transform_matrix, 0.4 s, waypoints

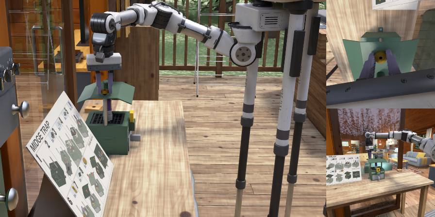R 814 163 1037, 0 -1 -100, 100 -5 0, 25. Base. Camera 1023 1637 1504, -25 -91 -34, -96 27 1
matrix: 0.045 0.999 -0.004 0.814 0.999 -0.045 -0.006 0.163 -0.006 -0.003 -1.000 1.037; gripper: 0.025
base: 0.000 0.000 0.000

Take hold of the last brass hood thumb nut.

matrix: -0.774 0.633 0.009 0.815 0.633 0.774 -0.004 0.164 -0.010 0.002 -1.000 1.038; gripper: 0.037
